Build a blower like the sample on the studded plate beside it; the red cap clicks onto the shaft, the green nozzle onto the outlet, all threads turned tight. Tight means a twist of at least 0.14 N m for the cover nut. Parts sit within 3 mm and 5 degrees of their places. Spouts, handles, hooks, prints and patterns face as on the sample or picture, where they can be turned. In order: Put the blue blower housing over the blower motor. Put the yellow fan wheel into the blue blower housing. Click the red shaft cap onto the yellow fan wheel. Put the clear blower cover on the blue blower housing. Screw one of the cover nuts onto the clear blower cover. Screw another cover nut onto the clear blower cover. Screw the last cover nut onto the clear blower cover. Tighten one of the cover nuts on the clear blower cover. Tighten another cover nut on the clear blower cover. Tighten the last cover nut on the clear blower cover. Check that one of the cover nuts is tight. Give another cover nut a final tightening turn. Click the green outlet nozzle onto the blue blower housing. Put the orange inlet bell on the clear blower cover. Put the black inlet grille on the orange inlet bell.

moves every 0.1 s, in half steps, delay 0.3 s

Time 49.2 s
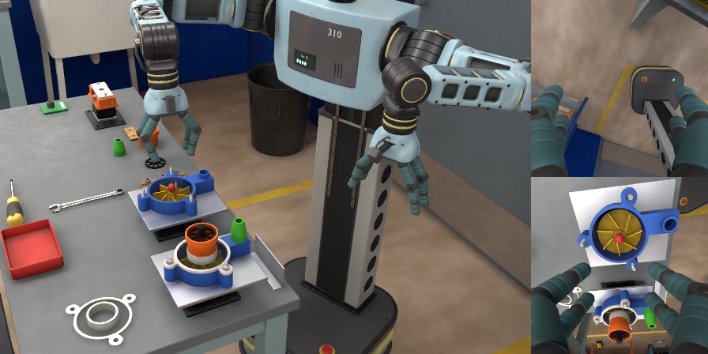C532 R456657523507599484593500537058t519463631i519537631m481536631r481463631e438609607 L562658491500600500422500562112t519566631i519434631m481434631r481566631e634614514

B516516500
B525524500
B532531501
B538537501
B542541501
B545544500
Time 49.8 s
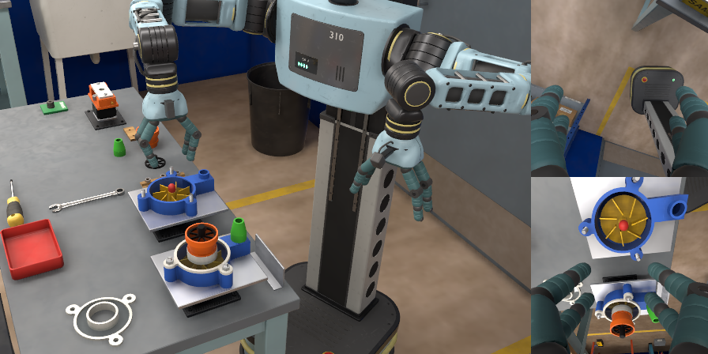C532 R456657515507598484593500537058t519463631i519537631m481536631r481463631e439609597 L562657483500600500422500562112t519566631i519434631m481434631r481566631e635614504

B545544500
B544543501
B542541501
B539538500
B533532500
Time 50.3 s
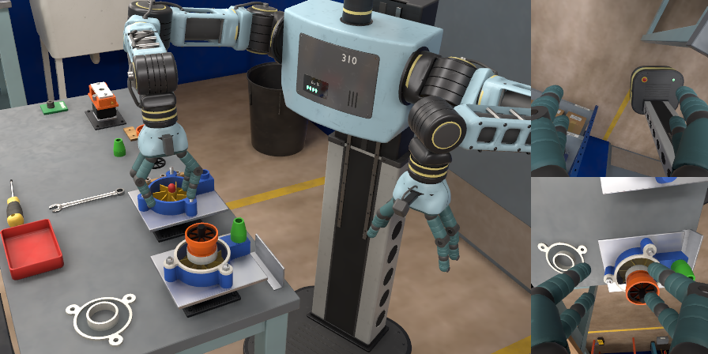C532 R460657481507599484593499537058t519463631i519537631m481536631r481463631e442609565 L566658450500600500422500562112t519566631i519434631m481434631r481566631e638614473

B525525501
B518517501
B510509500
hold
hold
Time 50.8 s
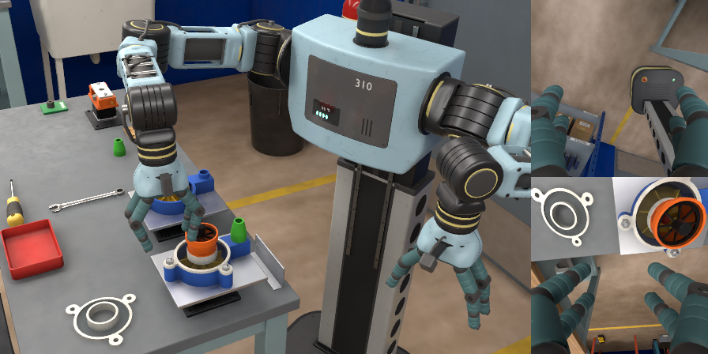C532 R463658453507599485593499538058t519463631i519537631m481536631r481463631e445609538 L569658422500600501421500562112t519566631i519434631m481434631r481566631e642614446

hold
hold
hold
hold
hold
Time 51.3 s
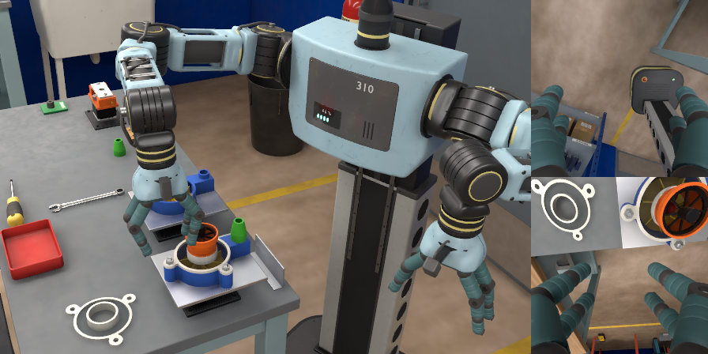C532 R463657451507598484593500538058t519463631i519537631m481536631r481463631e445609535 L569657420500600500421500562112t519566631i519434631m481434631r481566631e642614442

hold
R487498506501500502500
R474500506504500503500
R453500504508500503500
R434500505511500504500
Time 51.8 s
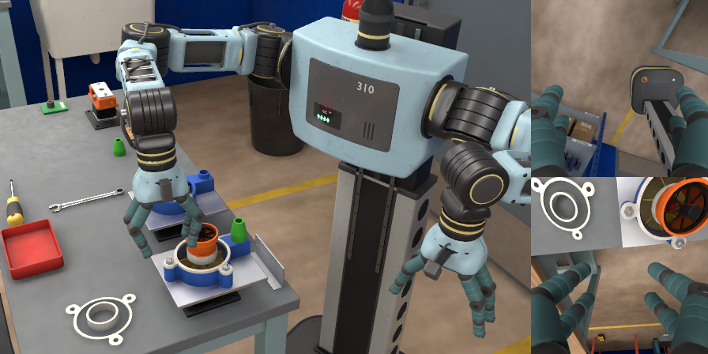C532 R464657450507599484593500538058t519463631i519537631m481536631r481463631e445609534 L570658419500600500421500562112t519566631i519434631m481434631r481566631e642614442

R410502507514500507500
R392510511517500508500
R388534510517500508500
R392562511515500508500
R418594509e510536473
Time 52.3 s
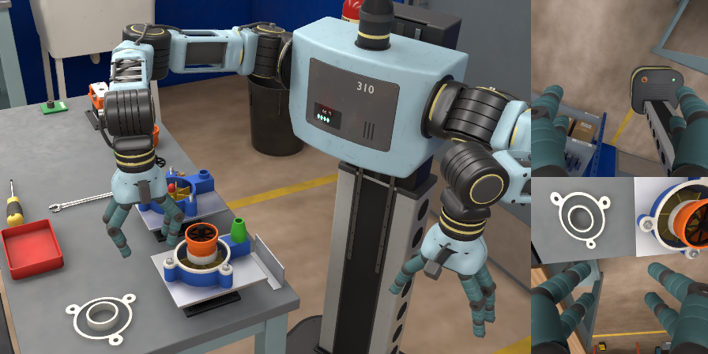C532 R453658451505599490593499538058t519463631i519537631m481536631r481463631e446609533 L570658419500600500421500562112t519566631i519434631m481434631r481566631e642614442

R446614508
R474618506
R491608504
R497586504
R500566504
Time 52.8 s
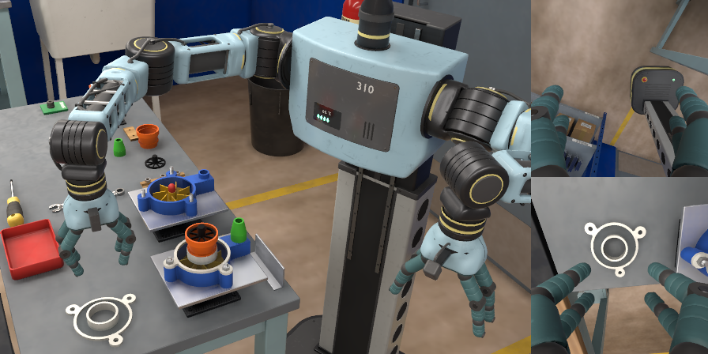C532 R433671452501600500593499538058t519463631i519537631m481536631r481463631e448615528 L569658419500600500421500562112t519566631i519434631m481434631r481566631e642614442

R502542504
R502526504
hold
hold
hold
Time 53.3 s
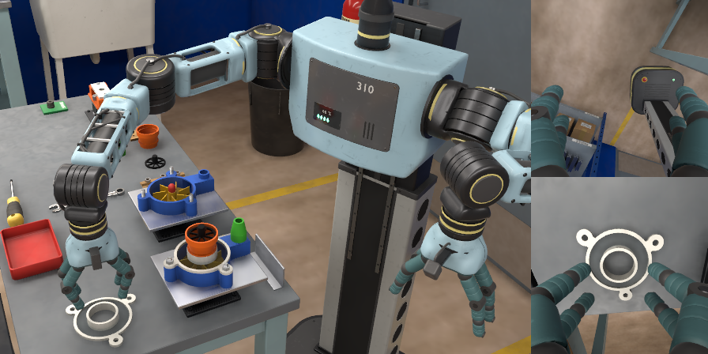C532 R432689453500600500593500538058t519463631i519537631m481536631r481463631e448623527 L570658419500600500421500562112t519566631i519434631m481434631r481566631e642614442

hold
R499512503
R498528505
R498546505
R500554504
R502544504500500500500
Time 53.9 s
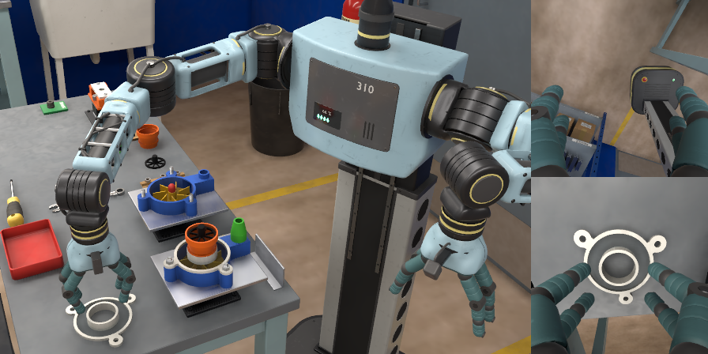C532 R432691453500600499593500538058t519463631i519537631m481536631r481463631e449624527 L570658419500600500421500562112t519566631i519434631m481434631r481566631e642614442

R502530504
R499514503
hold
hold
hold
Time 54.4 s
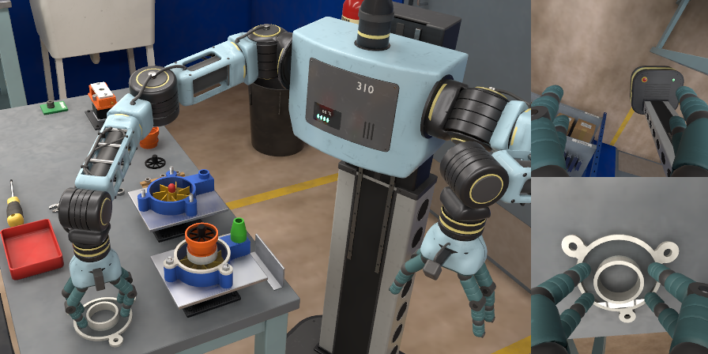C532 R432701453500600500593500538058t519463631i519537631m481536631r481463631e450629526 L569658419500600500421500562112t519566631i519434631m481434631r481566631e642614442

Rt500505500i500495500m500495500r500505500
hold
Rt500505500i500495500m500495500r500505500
Rt500505500i500495500m500495500r500505500
Rt500505500i500495500m500495500r500505500
Rt500505500i500495500m500495500r500505500
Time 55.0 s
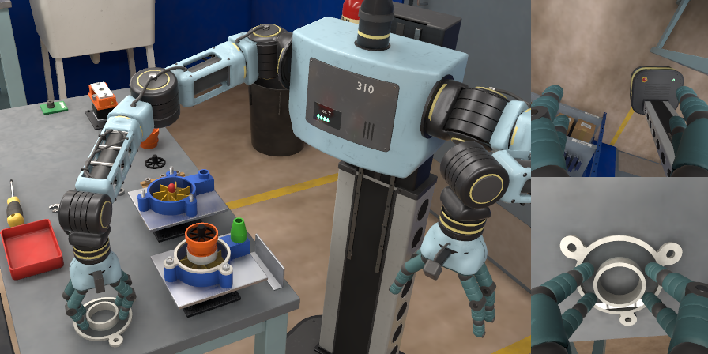C532 R432701453500600500593500538050t519467631i519533631m481533631r481467631e450630526 L570658419500600500421500562112t519566631i519434631m481434631r481566631e642614442

Rt500502500i500495500m500499500r500501500
Rt500503499i500495499m500494499r500505499
Rt500510497i500485496m500484496r500515496
Rt500516496i500477493m500476493r500524493
Rt500516495i500475492m500475492r500525492
hold
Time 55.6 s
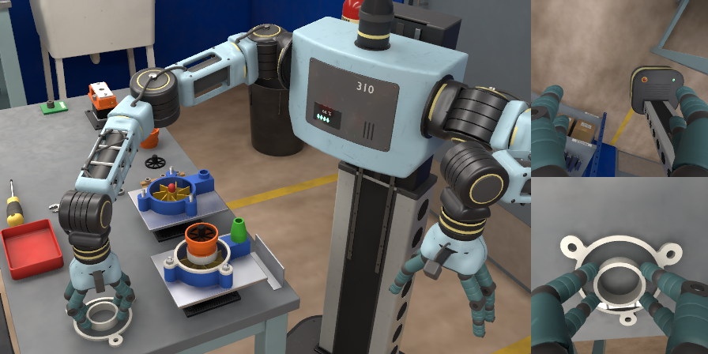C532 R432701453500600500593500538041t519472631i519529631m481529631r481470631e450630526 L570658419500600500421500562112t519566631i519434631m481434631r481566631e642614442

Rt499515496
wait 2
R502488504
R502472504e497482499
R502450504e494472501
R499432503e494466501
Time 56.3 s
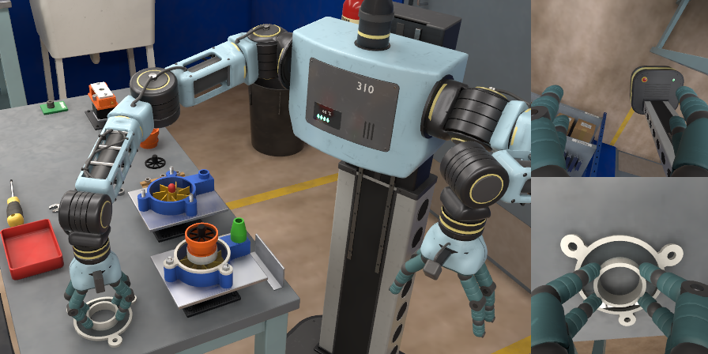C532 R432701453500600500593500538037t519474630i519527631m481528631r481473631e450630526 L570658419500600500421500562112t519566631i519434631m481434631r481566631e642614442

R499410503e494456501
R502394504
R502390504
R502396504
R499414503
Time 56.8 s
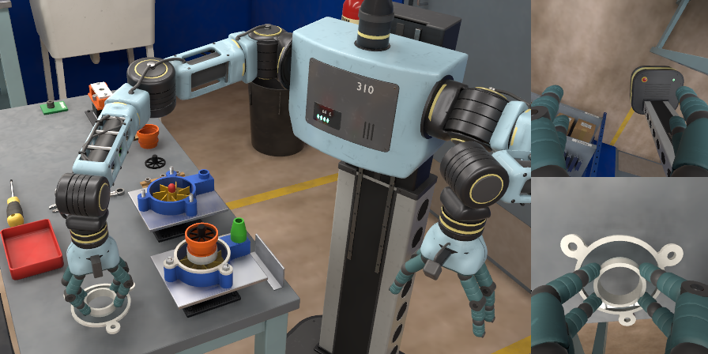C532 R432691453500600500593500538037t519474630i519527631m481528631r481473631e448624527 L569658419500600500421500562112t519566631i519434631m481434631r481566631e642614442

R501434502
R502458504
R502474504
R500486504
hold
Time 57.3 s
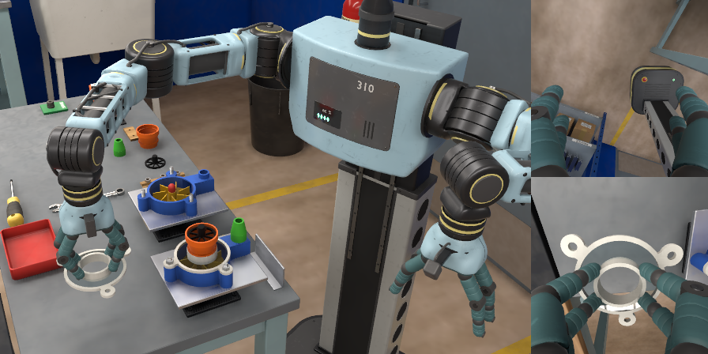C532 R432671453500600500593500538037t519474630i519527631m481528631r481473631e448615528 L570658419500600500421500562112t519566631i519434631m481434631r481566631e642614442

hold
hold
B499501499
B492505489
B480514473
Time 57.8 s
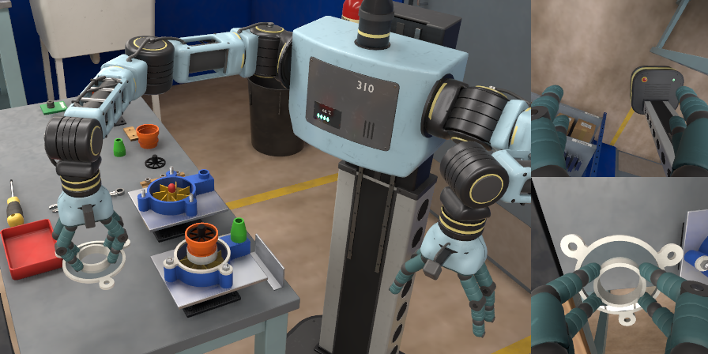C532 R432668453500600500593500538037t519474630i519527631m481528631r481473631e448614528 L569658419500600500421500562112t519566631i519434631m481434631r481566631e642614442

B469523457
B462529448
B461529447
B468524456
B480515471
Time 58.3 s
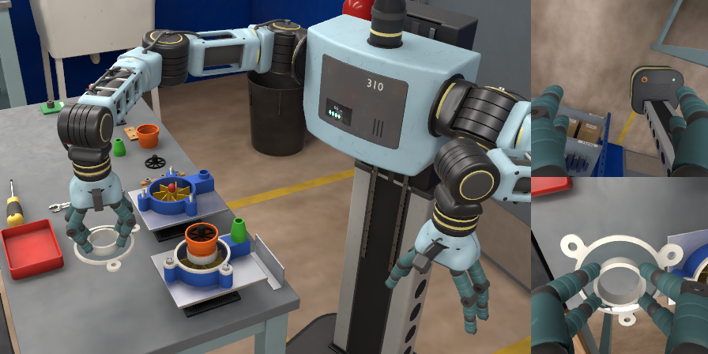C532 R434668469500600500596500529037t519474630i519527631m481528631r481473631e456614540 L568658423500600500428500569112t519566631i519434631m481434631r481566631e644614439

hold
R488508499
hold
hold
R511492506501500502500
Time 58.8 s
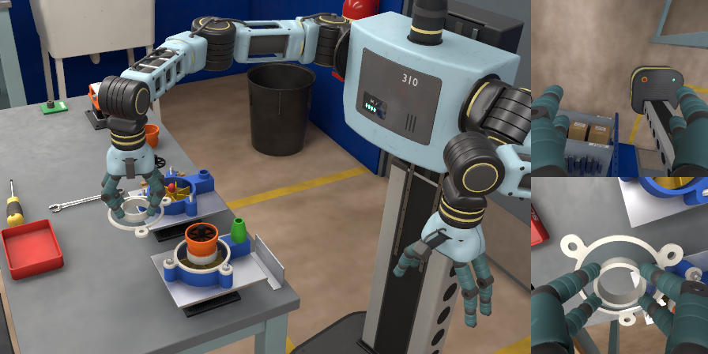C532 R443668487500600500598500518037t519474630i519527631m481528631r481473631e474614558 L570658426500600500436500577112t519566631i519434631m481434631r481566631e645614433

hold
hold
hold
hold
hold
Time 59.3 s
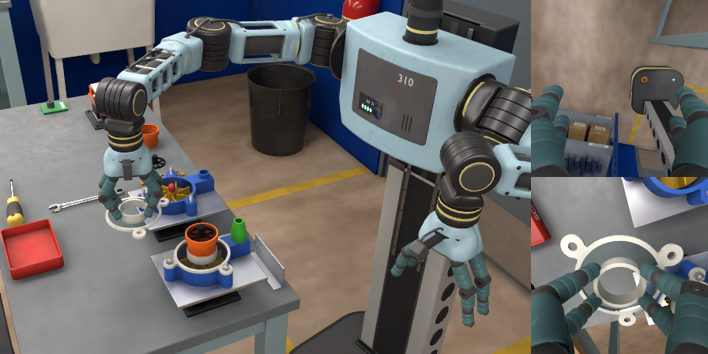C532 R442668487500600500598500518037t519474630i519527631m481528631r481473631e473614558 L570658426500600500436500577112t519566631i519434631m481434631r481566631e645614433

hold
hold
hold
R502500508500508500500
R504500514500520500500
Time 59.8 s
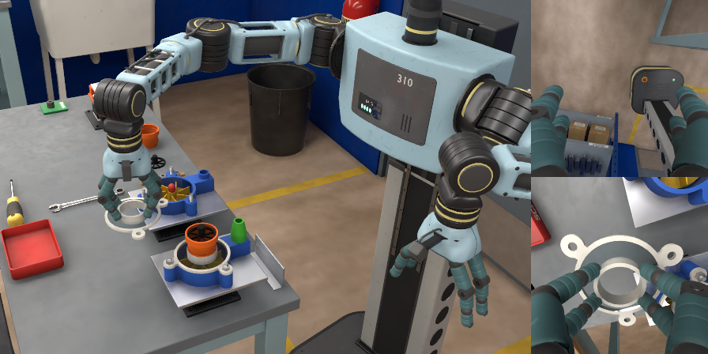C532 R442668487500600500598500518037t519474630i519527631m481528631r481473631e473614557 L570658426500600500436500577112t519566631i519434631m481434631r481566631e645614433

R508498523500534500500t499514496m500475491
R509498529500550500500
R511498532500566500500
R510498535500580500500
R512498534500592500500e491496537
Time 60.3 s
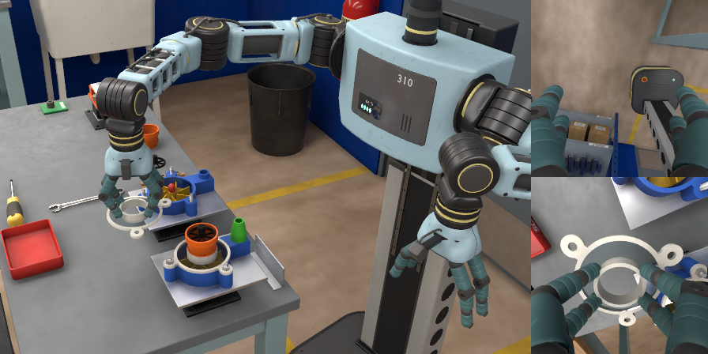C532 R443668489500600500600500505037t519474630i519527631m481528631r481473631e473614559 L570658426500600500436500577112t519566631i519434631m481434631r481566631e645614433

R512498536500598500500e491490533
R512498534499600498500
R512498534499602498500
R511500532499602498500
R510500531500602500500
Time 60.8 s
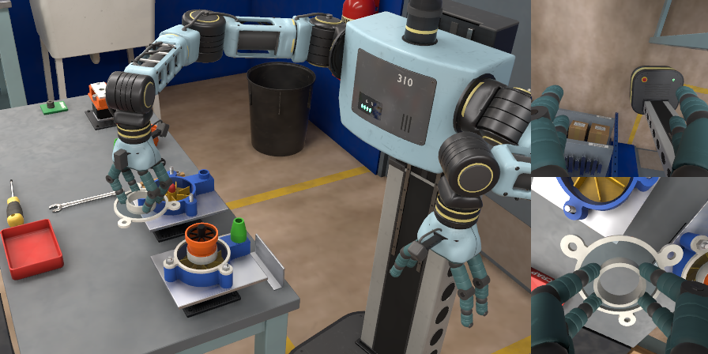C532 R445668496499600500584501446037t519474630i519527631m481527631r481473631e470613568 L570658426500600500436500577112t519566631i519434631m481434631r481566631e645614433

R510500531500602500500e497494526
R510498531500602500500e497492528
R510498531500602500500e498492523
R510498531499602498500e498494523
R510498531499602498500
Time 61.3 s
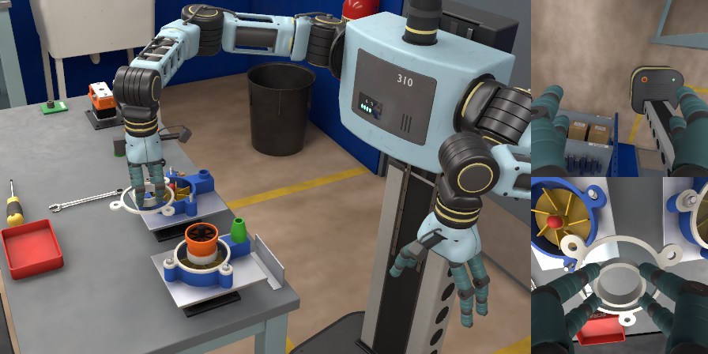C532 R447668502499600500525500403037t519474630i519527631m481527631r481473631e469612575 L570658426500600500436500577112t519566631i519434631m481434631r481566631e645614433

R510498531500602500500
R510498531500602500500
R510500531502602499500
R511500532500602500500e501494526
R512500534500600500500
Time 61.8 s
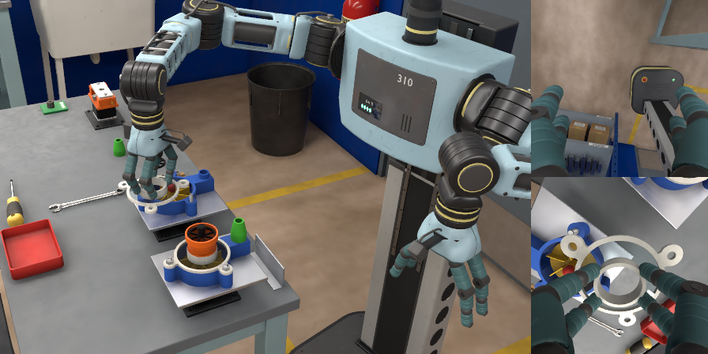C532 R449668508500600500453500412037t519474630i519527631m481527631r481473631e468611582 L570658426500600500436500577112t519566631i519434631m481434631r481566631e645614433

R513500538500600500500
R515500542500598500500
R517502550500586500500
R517504556500568500500
R518510558499542498500
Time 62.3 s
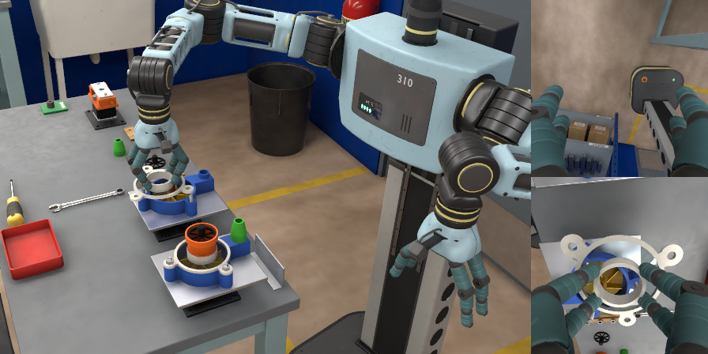C532 R451668515500600500406500467037t519474630i519527631m481527631r481473631e469610589 L570658426500600500436500577112t519566631i519434631m481434631r481566631e645614433

R517516551
R512518536
R507516519502502499500
R503510507
hold
